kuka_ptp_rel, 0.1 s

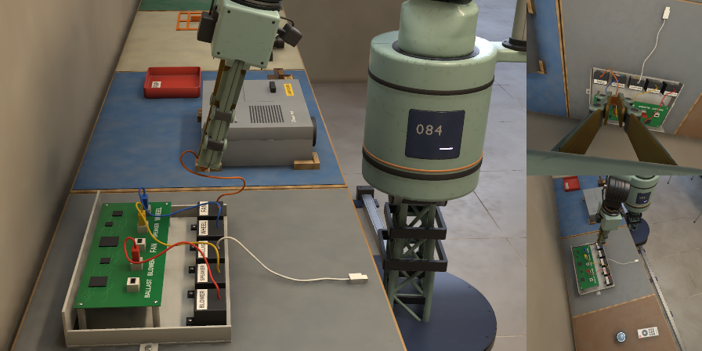R joints 29 35 106 -23 33 72, 678 -449 175, 1 -25 -97, 99 12 -3, 15. Torso joints 158. Base. Camera 1744 -326 648, -90 -4 -43, -4 100 1

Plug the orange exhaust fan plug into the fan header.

PTP_REL {A1 -0.89, A2 0.95, A3 -0.31, A4 -7.97, A5 -0.38, A6 8.04}
GRIP(0.0)
